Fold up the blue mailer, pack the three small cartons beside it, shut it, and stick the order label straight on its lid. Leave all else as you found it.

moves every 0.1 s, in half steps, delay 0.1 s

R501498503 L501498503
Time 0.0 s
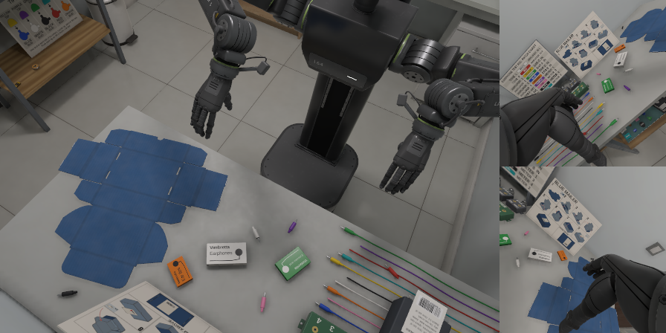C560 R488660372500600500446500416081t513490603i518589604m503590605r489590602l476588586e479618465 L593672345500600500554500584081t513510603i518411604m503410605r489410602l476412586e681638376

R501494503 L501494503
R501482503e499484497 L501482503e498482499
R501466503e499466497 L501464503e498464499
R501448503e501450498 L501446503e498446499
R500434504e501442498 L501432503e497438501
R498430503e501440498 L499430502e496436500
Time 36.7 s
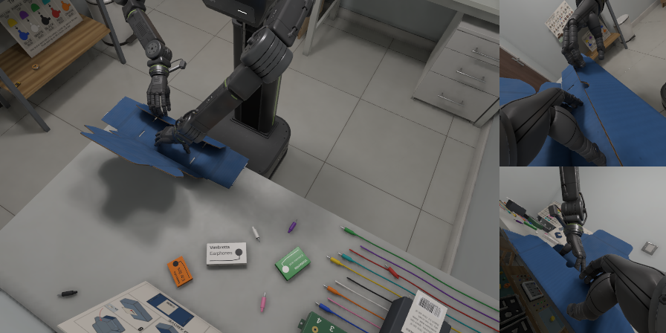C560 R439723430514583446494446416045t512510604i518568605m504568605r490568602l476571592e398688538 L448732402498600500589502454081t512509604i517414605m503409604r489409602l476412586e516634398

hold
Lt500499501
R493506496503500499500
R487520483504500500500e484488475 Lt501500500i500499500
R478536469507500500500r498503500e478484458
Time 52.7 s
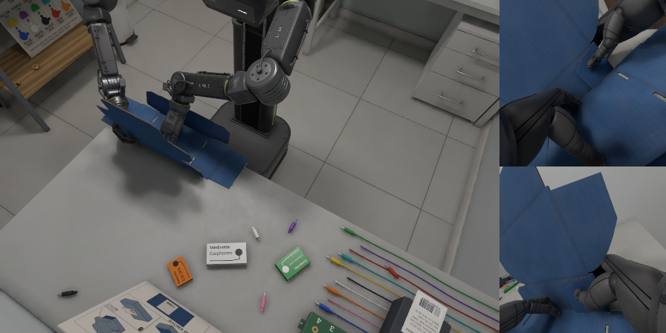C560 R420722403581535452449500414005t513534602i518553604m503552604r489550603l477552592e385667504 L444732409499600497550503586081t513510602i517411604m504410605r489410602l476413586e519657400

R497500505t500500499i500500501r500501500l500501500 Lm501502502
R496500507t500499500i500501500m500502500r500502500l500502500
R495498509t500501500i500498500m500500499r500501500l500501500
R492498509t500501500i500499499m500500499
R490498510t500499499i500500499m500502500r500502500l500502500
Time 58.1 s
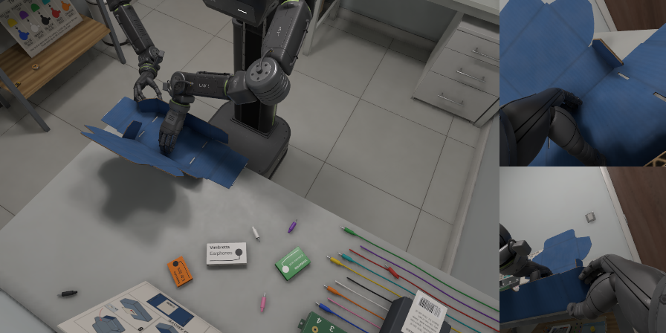C560 R426725443554531422430466438043t513511604i518565605m503568605r490568602l477570592e387674537 L444732409499600497550503586081t513511602i517411604m503410605r489410602l476413586e519657400

R534484453528514463500t501511499i500496500m500496500r500497500l500497500
R536488461528504463500t501517497i500492499m500494499
R536490470526492467500m500495499r500496500l500497500
R528494479518484476500t499495501i500501500m500498500
R521498487511482488500t500492502m500499501
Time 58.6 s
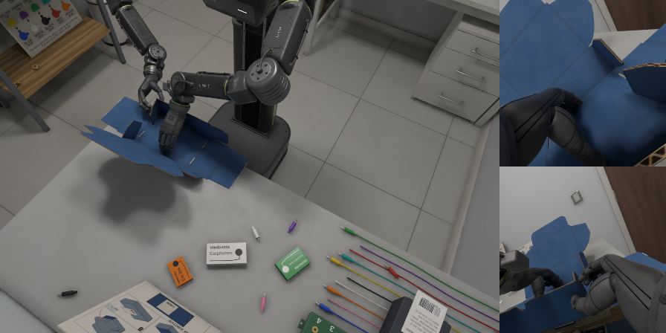C560 R432722436559531425423495437023t512525602i517559605m503562604r490564602l477566592e387675534 L444732409499600497550503586081t513511602i517411604m503410605r489410602l476413586e519657400

R513502489505484496500t500496502i500500501m500501501r500494500l500494500
R509504492503486499500t501506499i500496500m500499500r500494500l500494500
R508504493501486498500
R507504495500486500500t501507498i500495499m500498499r500497500l500497500
R507504495500486500500t500506499i500495499r500498500l500498500
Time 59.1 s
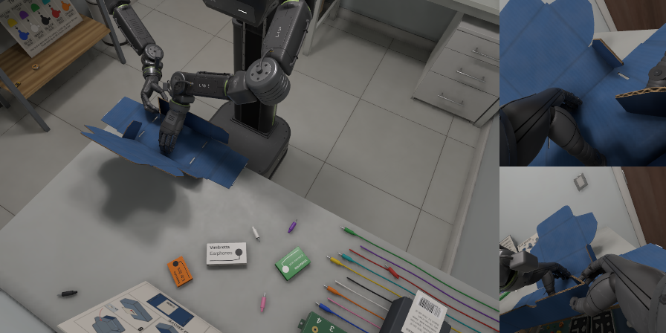C560 R435722435568531433430500429025t513522604i517559605m503561605r490557602l476559592e386674533 L444732409499600497550503586081t513511602i517411604m503410605r489410602l476413586e519657400

R506504494500486500500t501506499i500495499m500498500
R507504492500484500500t501506499i500495499r500498500
R508504493500484500500t501507499i500495499m500498500l500498500
R510504494502486501500t501507499i500495499m500497500r500497499 Lm501507502
R509504496t500507498i500495499r500497499l501498500
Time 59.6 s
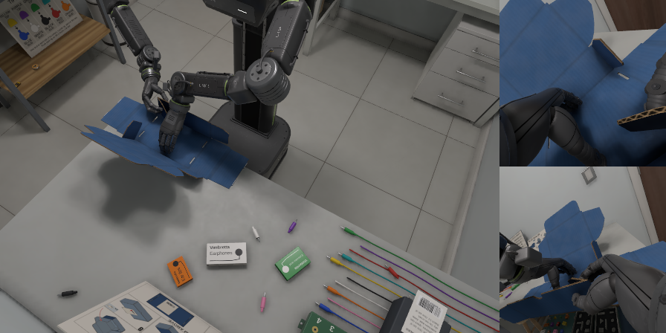C560 R437722435574531440438500422016t513528603i517554604m503559605r490555602l476557592e386673533 L444732409499600497550503586081t513511602i517411604m503410605r489410602l476413586e519657400

R507504495t500508498i500494499m500497500l501498500
R505504496t500508498i500494499m500497499l500497500
R504504498501500498500t501508498i500495499m500496499
R503502499t501505499 Lm501506503
R500502500501502498500t500501499i500499499m500501500l500501500
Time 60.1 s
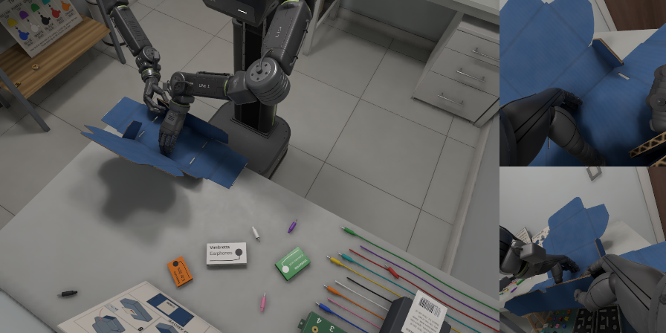C560 R438723435576531443440500420005t513534602i517550604m504554604r490553601l477553592e386674533 L444732408499600497551503586081t513511602i517411604m503410605r489410602l476413586e519657400

R498500499500504500500t500499500i500499500m500502501 Lt501496501
R495500497500506500500t500499500i500501500m500503501r500501500l500502500 Lm501507504
R492500498500508500500i500499500m500501501r500499500l501500500
R490498497500512500500i500501500m500502500r500501500l501501500e497496498
R489498498500514500500t500500499m500502500r500501500l500502500 Lm501506503
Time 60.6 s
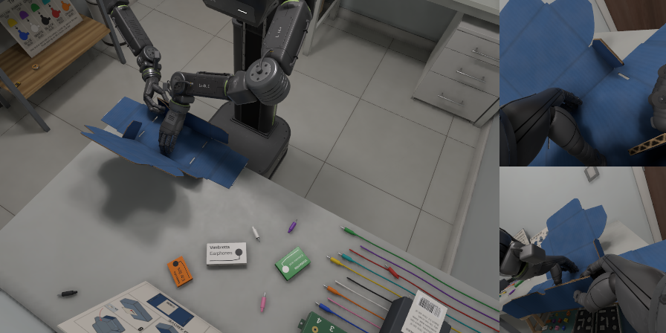C560 R438722435574531440437500422010t513531602i517551604m503556605r489554602l477555592e386673533 L444732408498600497550504586081t513511602i517411604m503410605r489410602l476413586e519657400

R489498498500516500500t500492500i500508500m500508500r500506500l500509500
R489500498500516500500t501495500i500504500m500502500r500503500l500505500
R487502499499518502500t501489501i500510500m500506500r500508500l500508500
R486502501498518503500t501491501m500501500r500504500l500503500 L503524499
R485502503497518505500t500485501i500513500m500507500r500509500l500508499 L503508499
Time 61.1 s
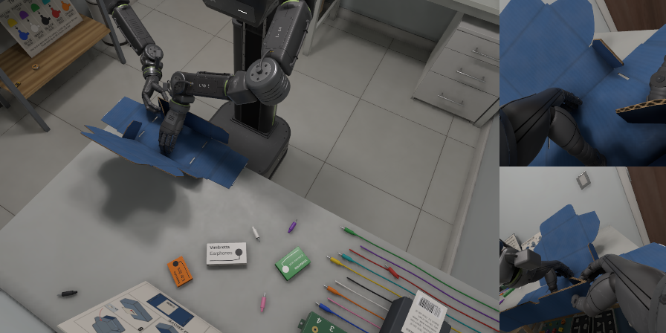C560 R435722435567531432429499430028t513521603i518560605m503562605r489560602l477563592e386674533 L444732408498600497550504586081t513511602i517411604m503410605r489410602l476413586e519657400

R482502503496518507500t500495501i500508500m500502500r500503500l500502499 L503488499
R473506510489516515500t500496501i500504501m500504501r500504500l500504500 L505462499e506468490
R464506519483512522500i500498500m500501500 L509436501t500500501e499436486
R457500531484506521500i500497500m500501500 L512410503t499502500m500499499e493400484
R450490538487502515500i500498500r500501500 L521402500502500501500t499503500m499498498r500502500l500501500e505384482
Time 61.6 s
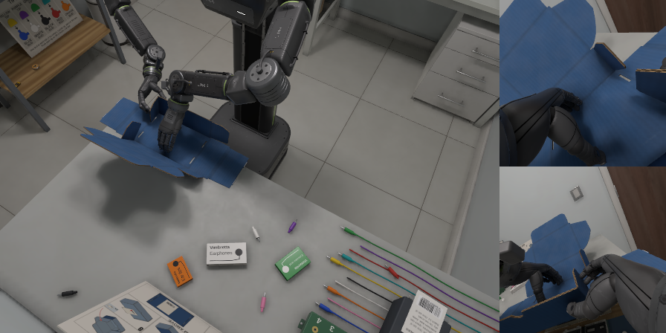C560 R429723436556532423422488438043t513511605i518568605m503566605r489566602l477569592e387674536 L444726408500600499551501586081t513508604i517411604m504416608r489410602l476413586e519649398

R437462533486498520500 L543422477506504513500t499501500i500499500m499496498e558410476
R423434522481494528500t500499500i500502501m500502500r500503500l500502500 L571450449512508528500t500488503i500507503m499504499r500505500l500503502e625448471
R411412514474490533500i500502500 L600472426515510538500t500496501i500503501m500502499
R409402514468488535500t500497500i500502500m500503500r500503500l500502500 L618482415516512544500t500497500i500506501m500503499r500506500l500502501
R408402516463488532500i500502500m500503500r500502500l500502500 L626488413518512545500t500498499i500504500m500504499r500505500l500502501e718506514
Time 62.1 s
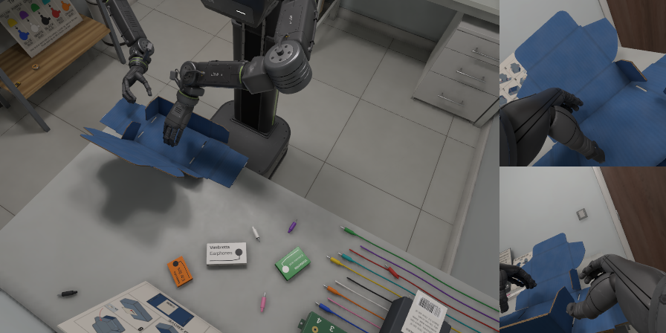C560 R415713441553531421428468439045t513511605i518569605m503568605r489569602l477571592e383663544 L455714400485599505554504584075t513503605i517415605m503416606r489415602l477417588e543638393

R407406521458490529500t500497500 L624492412518512545500t500496500i500505500r500506500l500504502e701510535
R411414523453490521500t500497500i500503500m500503500r500503500l500502500 L611500407520512546500t500495500i500504500m500505500r500505500e666512545
R417422524450490515500l500502500 L594510400520512546500t500495500i500504500m500505500r500506500l500504502
R426432524448490510500t500496500i500504500m500504500r500504500l500503499 L569520392520512546500t500496500i500504500m500505500r500505500l500504502
R433442524449490505500 L544530387520512546500t500495500i500504500m500505500l500504501
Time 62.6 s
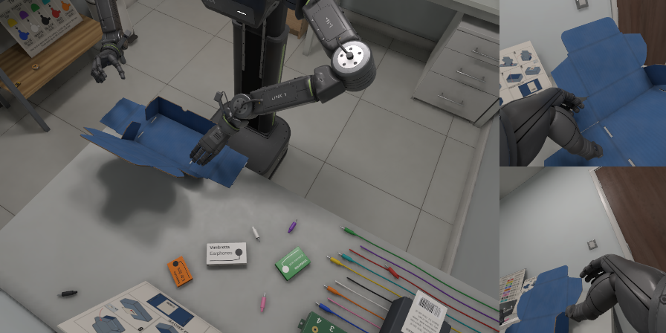C560 R397695445554516417439440448052t513507605i518572605m503572605r489572602l477575592e382656548 L475713382457588520559510580063t513498605i517422605m503423605r489424602l477422590e574641400

R443452523448490498500t500495500i500504500m500504500r500504500l500504499 L512540382520512546500i500504500
R453462521448488493500t500497500l499504499 L484548380520512546500t500494500i500502500
R467474521450490490500t500495500i500505500m500505500r500505500l499506498 L458552384521512544500t500487499i500506500m500504500
R482484515453490485500t500498500i500502500m500502500r500502500l499502499e516564472 L442554393518510540500t500499500i500501500m500501500
R515506502469494482500t500493500i500507500m500507500r500507500l500505498e527576485 L447540423513506530500t500503500
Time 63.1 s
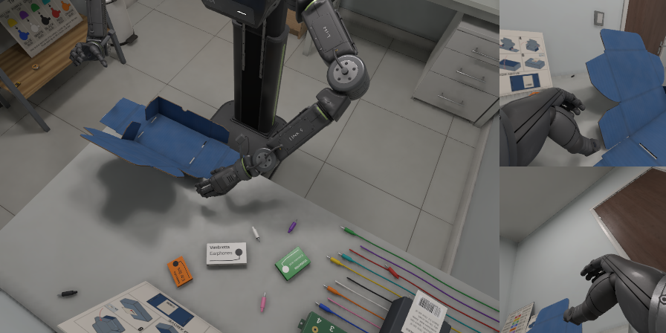C560 R387685449560487421441426467064t513501605i518578605m503578605r489578602l477579590e382661543 L475721359436568537562517577047t513488604i517428605m503428605r489426602l477428592e561656398

R554530487489496480500t500497500i500503500m500502500r500502500l500502499e536580498 Lt500507500
R577542475512502486500t500493499i500505500m500507500r500507500l500506497e530558508 Lm500499500
R586542466530504496500t500498500m500503500r500503500l500502499
R582538462541506505500t500494499i500506499m500507500r500505500l500505498 L497500501501500503500
R574534459547508511500t500499500i500502500m500501500r500501500l500501500 L497500501
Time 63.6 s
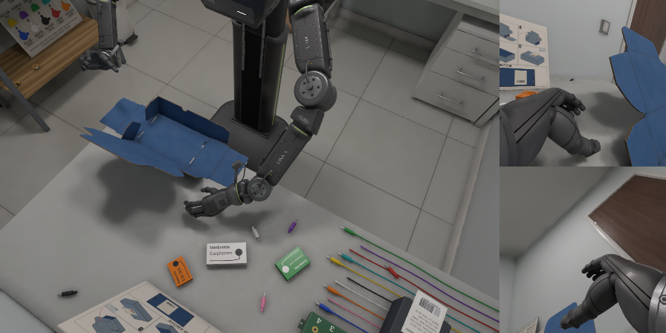C560 R397691445559482421435432467078t513494604i518584605m503585605r489585602l477585588e387671544 L469725351430559541562520576054t513494604i517427605m503427605r489426602l477428592e551663399

R567530460550508513500t500496499i500504499m500504500r500504500l500503498
R562526460551508515500t500499500i500501500m500501500l500501499 L498498503500500500500
R560522463552506518500t500498499i500502499m500503500r500503500l500502499 L501498503
R559520465551506520500
R558520464551506520500
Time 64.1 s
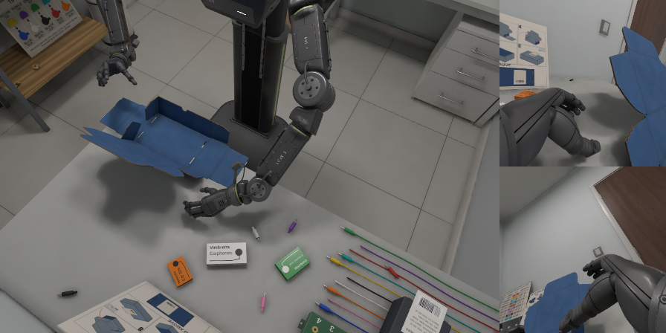C560 R409698437554514417438440450081t513491604i518588604m503589605r489589602l477588586e387670546 L469725351430559541562520576055t513494604i517427605m503427605r489426602l477428592e551663399

R556518463550504522500t500499500
R555516465550504522500e498506480
R555514465548502521500e488498461
R555512465548502521500
R552514465547502522500
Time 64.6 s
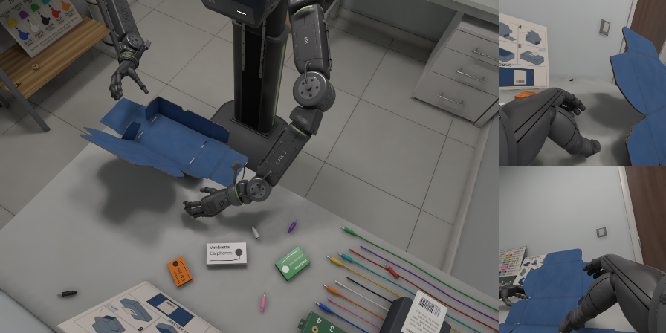C560 R419702429546547425442451434081t513489603i518589604m503590605r489590602l477588586e386670542 L469725351430559541562520576055t513494604i517427605m503427605r489426602l477428592e550663399

R542514476539502520500
R525512489
hold
hold
hold
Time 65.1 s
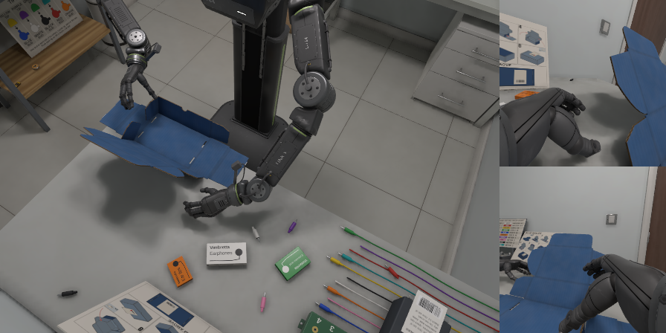C560 R425705425540565435446459426081t513490603i518589604m503590605r489590602l477588586e383668534 L469725351430559541562520576055t513494604i517427605m503427605r489426602l477428592e551663399

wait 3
R501498503
R501496505 L500498504
R503496506
hold
hold
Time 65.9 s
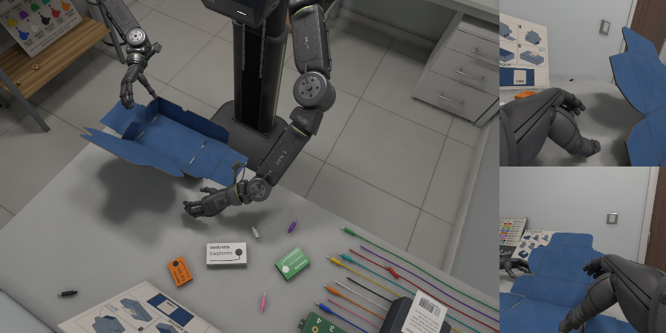C560 R425704426540565435446459426081t513490603i518589604m503590605r489590602l477588586e383668534 L469725351430559541562520576055t513494604i517427605m503427605r489426602l477428592e551663399

R501498503
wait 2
R506500497508500502500
R513502489513500505500
R523504483518500508500e486478444
R529506482520500509500e474438409
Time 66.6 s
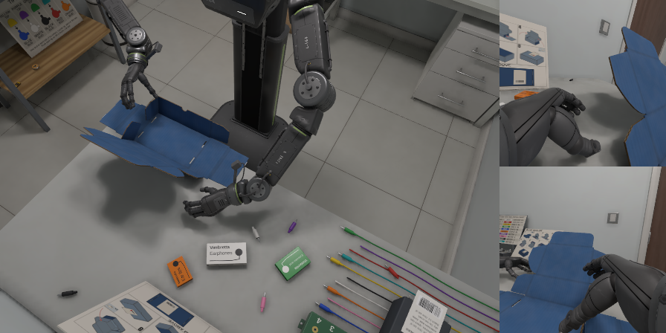C560 R426705425539568438447462425081t513490603i518589604m503590605r489590602l477588586e382667530 L469725352430559541562520576055t513494604i517427605m503427605r489426602l477428592e551663399

R536506481521500507500e467388368
R525506484522502510500e478342337
R513504489519502511500e501314325
R493502496515504513500e521324351
R484498500e523376405
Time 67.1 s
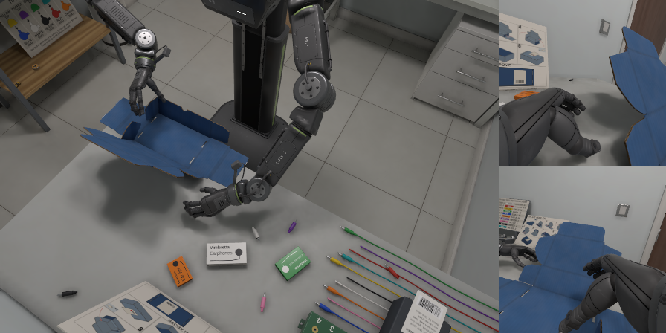C560 R433707421536577447448469420081t513490603i518589604m503590605r489590602l477588586e379641502 L469725351430559541562520576055t513494604i517427605m503427605r489426602l477428592e551663399

Re517430450
hold
hold
hold
hold
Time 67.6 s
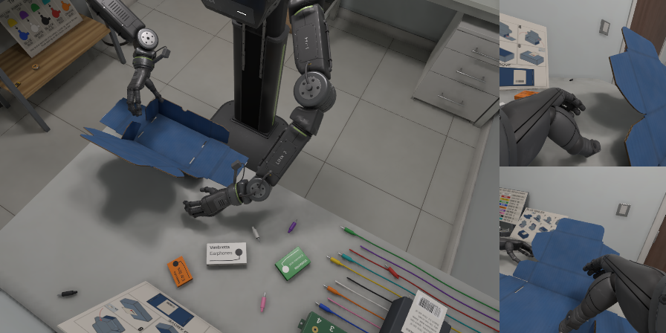C560 R431706421532580449448470420081t513490603i518589604m503590605r489590602l477588586e381632496 L469725352430559541562520576055t513494604i517427605m503427605r489426602l477428592e551663399

hold
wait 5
R504496500498498499500
R520490498495492493500
R545478489492482482500e505500491
R576462484490468469500e503492490
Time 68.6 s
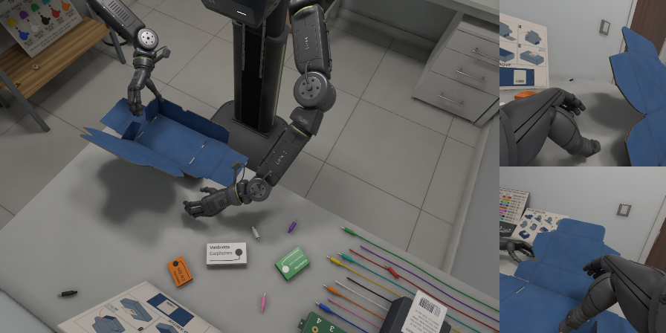C560 R432706421534579449450470419081t513490603i518589604m503590605r489590602l477588586e381632496 L469725351430559541562520576055t513494604i517427605m503427605r489426602l477428592e551663399

R608446484491452460500e507488483
R634438496495436453500e507490483
R650436517505422452500e508488482
R651444543519414458500e509486480
R635462566536410474500e514486476
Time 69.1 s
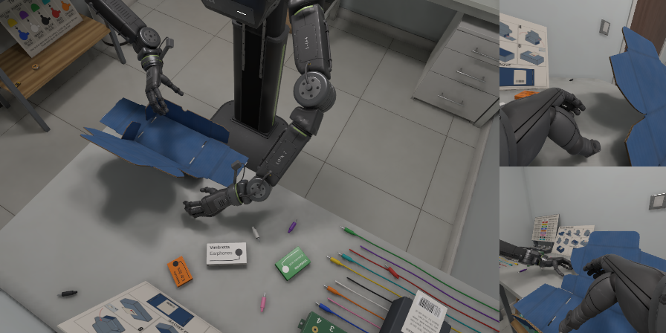C560 R457695420571563467475478405081t513490603i518589604m503590605r489590602l477588586e383629492 L469725351430559541562520576055t513494604i517427605m503427605r489426602l477428592e551663399

R604488580549414498500e517486475
R560516581558426527500e513486477
R510538563561448558500e513488477
R464548535555476578500e517492475
R423544497541504593500e517492475
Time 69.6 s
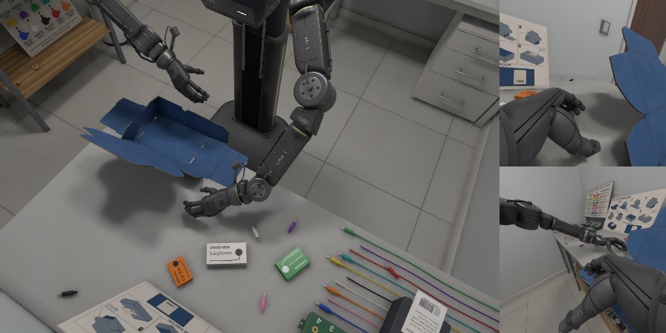C560 R472695436568568528525515404081t513490603i518589604m503590605r489590602l477588586e387625487 L469725351430559541562520576055t513494604i517427605m503427605r489426602l477428592e551663399

R392528459523532601500e517488475
R377502429501550599500e519482474
R373474411482562591500e518484476
R381452406470566577500e516486479
R397438413462564561500e515488481
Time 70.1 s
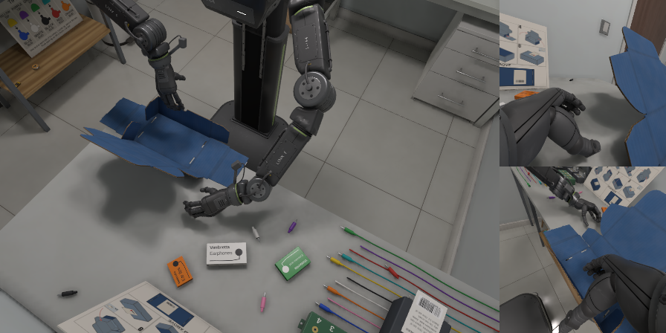C560 R450699426523594526485530406081t513490603i518589604m503590605r489590602l477588586e389623483 L469725351430559541562520576055t513494604i517427605m503427605r489426602l477428592e551663399

R418436430461554547500e514492483
R441446450466540531500
R466464471477526519500
R483480486487514511500
hold
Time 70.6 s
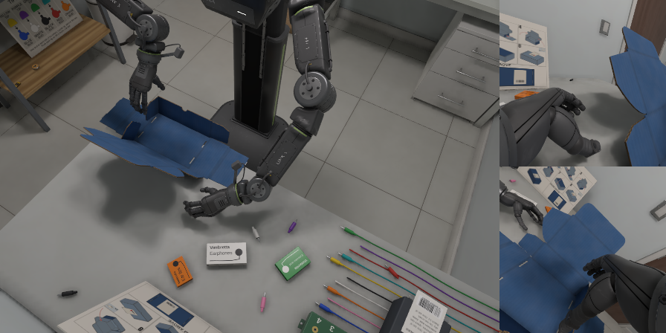C560 R436690414502600502452502412081t513490603i518589604m503590605r489590602l477588586e391621481 L469725351430559541562520576055t513494604i517427605m503427605r489426602l477428592e551663399

hold
hold
hold
hold
hold
R500530504e504500493
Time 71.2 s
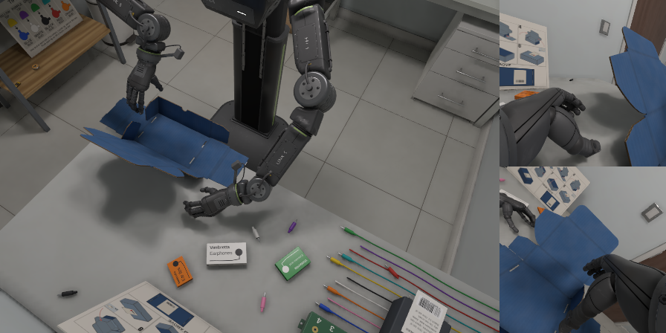C560 R436689413500600500451500413081t513490603i518589604m503590605r489590602l477588586e391621480 L469725351430559541562520576055t513494604i517427605m503427605r489426602l477428592e551663399

R499562506e510514483
R497588505e506532481
R497598505e504550481
R496600507e503566483
R498600508e499576490
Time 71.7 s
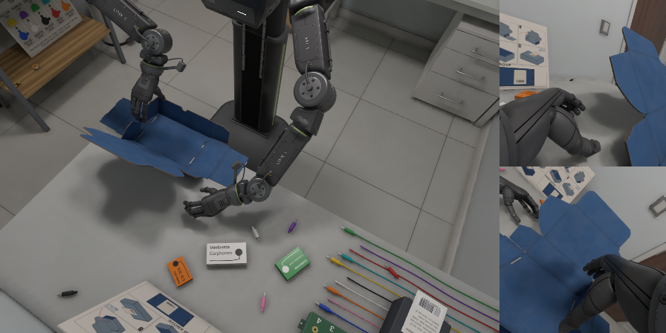C560 R435704413500600500451500413081t513490603i518589604m503590605r489590602l477588586e393627477 L469725351430559541562520576055t513494604i517427605m503427605r489426602l477428592e551663399

R498602508498500499500e503576490 Le494502499
R498602508
R498598508
R499590509
R502572513
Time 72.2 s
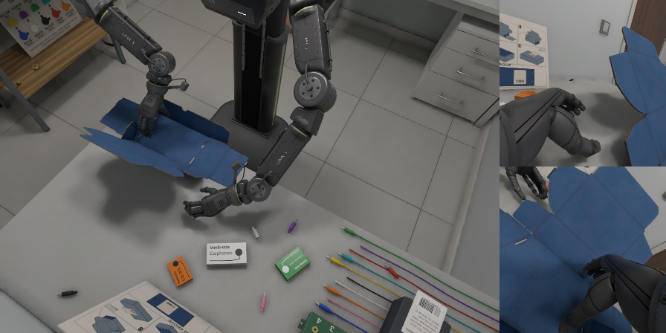C560 R435724414500600500451500413081t513490603i518589604m503590605r489590602l477588586e394642475 L469725351430559541562520576055t513494604i517427605m503427605r489426602l477428592e551663398

R506552517
R510530522e506520497
R513514526
hold
hold
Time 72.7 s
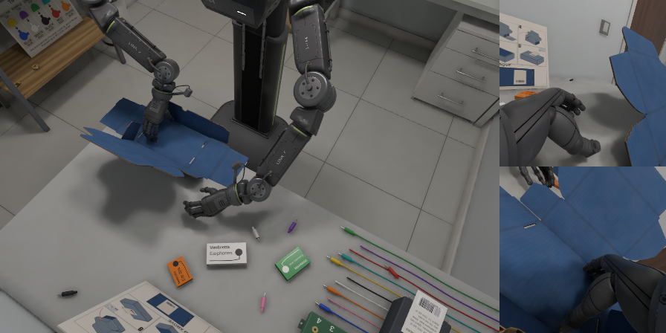C560 R436731418500600500451500413081t513490603i518589604m503590605r489590602l477588586e395647475 L469725351430559541562520576055t513494604i517427605m503427605r489426602l477428592e551663399

hold
R503500502
R513498489t500499500
R526498475
R535496463
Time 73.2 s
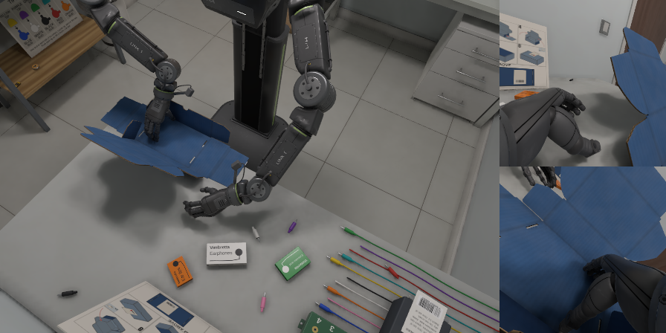C560 R438731417500600500451500413081t513489603i518589604m503590605r489590602l477588586e396647474 L469725351430559541562520576055t513494604i517427605m503427605r489426602l477428592e551663399

R537498459
R532502465
R525508473e528508475
R516518484
R508524493
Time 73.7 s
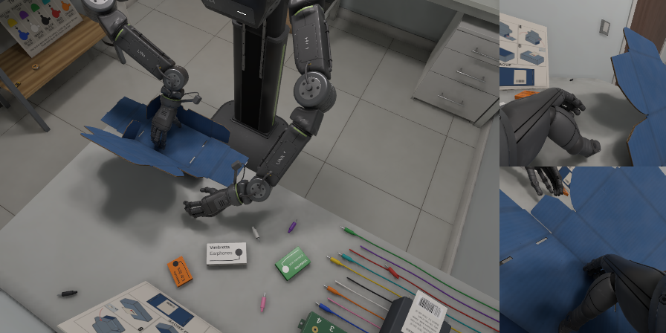C560 R444732410500600499451499413081t513489603i518589604m502589605r489590602l477588586e402649468 L469725352430559541562520576055t513494604i517427605m503427605r489426602l477428592e551663398

R504524500
R502522501
hold
Rm504500502
Rt501501501m504500503
hold
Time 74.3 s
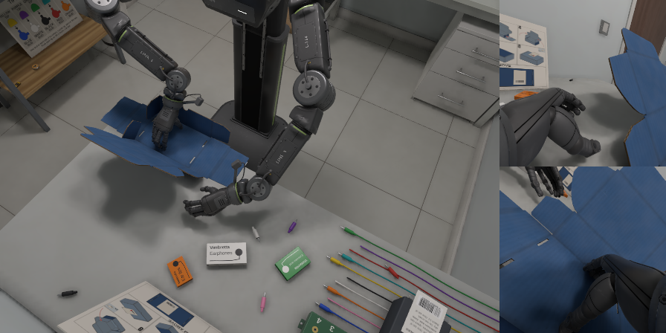C560 R444732409499600498450497413081t512488603i518589604m500589603r489590602l477588586e403650468 L469725352430559541562520576055t513494604i517427605m503427605r489426602l477428592e550663399

Rm505500503
Rt501502501 L485500505
Rm506500503 L464502519497500501500
L445504531
Rm507500503 L437506538
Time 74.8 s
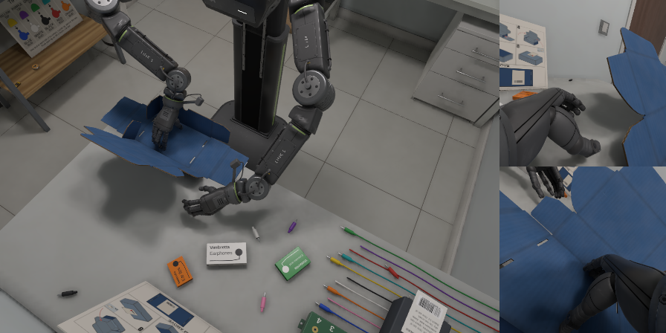C560 R444732409498600497450497413081t512489603i518589604m500589605r489590602l477588586e403650468 L466725354430559541562521576055t513494604i517427605m503427605r489426602l477428592e549664399

Rt502502501 L450502538501498498500
R502522501m508501502 L476494534506494497500
Rt501503501m508501502 L500490532513490494500
Rm508501502 L517490531519486490500
Rm508501502 L524494530524480486500
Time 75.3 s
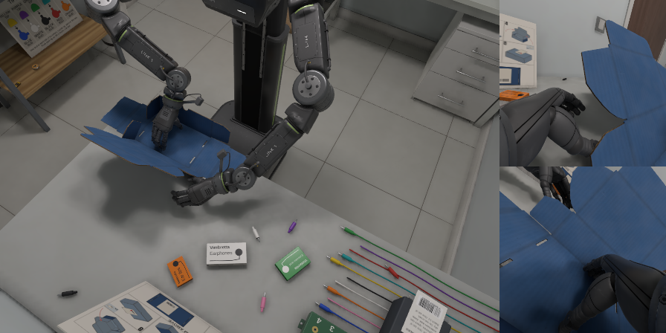C560 R444732410498600497450496414081t513489603i518589604m502589605r489590602l477588586e403650468 L459724361430559540559517579055t513494604i517427605m503427605r489426602l477428592e553662398

Rm509501502 L528498532527478485500
L526496536521482487500
L524496542
Rt501503501 L521496547510496499500
L514498552511500509500
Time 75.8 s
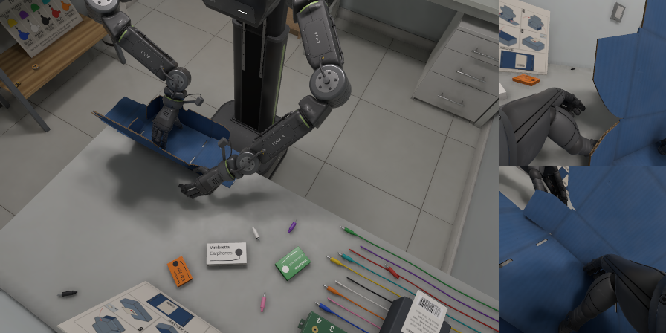C560 R444732410498600497450496414081t513489603i518589604m504591606r489590602l477588586e403650468 L464723368430559540550501587054t512493604i517427605m503427605r489426602l477428592e563658399

L502498552512500516500
Rt501504501m507499501 L491498548513500521500t501503500
Rm507498501 L479498541512500523500
L469496533514500524500t501501501r500501500
L463498527514500524500t501498500r500503500l500500499
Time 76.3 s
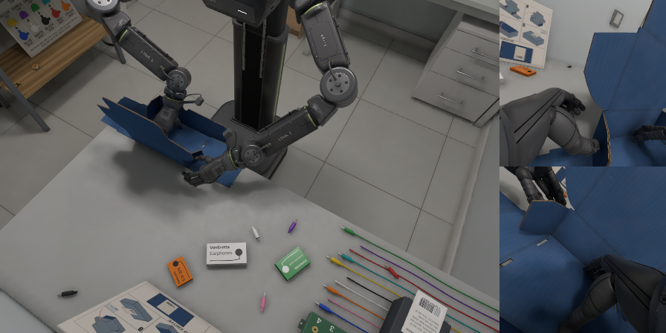C560 R444732409498600497450496414081t513489603i518589604m504591605r489590602l477588586e403650468 L463722378424548544550500587053t512493604i517427605m503427605r489426602l477427592e567666404

Rm506497502 L462498522513500521500t501492500i500503500m500502500r500506500l500502499
L464502519509500517500t502483498i500508500m500504500l500503499
Rm506496502 L471502514506500510500t502473494i500514499m500508499r500504500
Rt501505501 L477504512t502475494i500514498m500509499r500505500l499503499
L483504509i500513498m500508499r500505500l499504500
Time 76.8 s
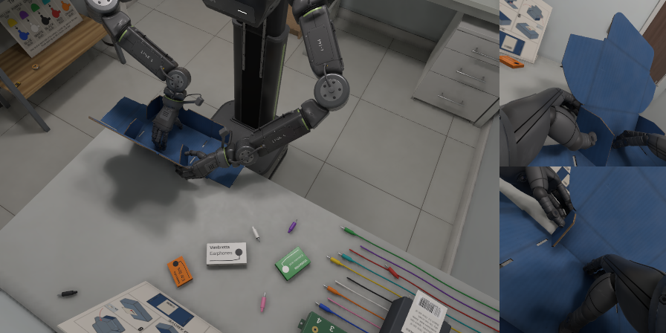C560 R444732409498600497450497414081t513489603i518589604m504591605r489590602l477588586e403650467 L457721382419535547550500587027t513474602i517435605m503433605r489432602l477431592e564672405

Rt501506502m506495502 L487504511t501490497i500513497m500508499r500505500l500504500
Rt501507502 L490504510t500497500m500507500r500508500l500508500
Rm505495502 L491504508t500500501i500508499r500508500l500508500
Rt501508502m505495502 L492504507t500503502i500503500r500507500l500507500
L491504504m500502500r500505500l500505500
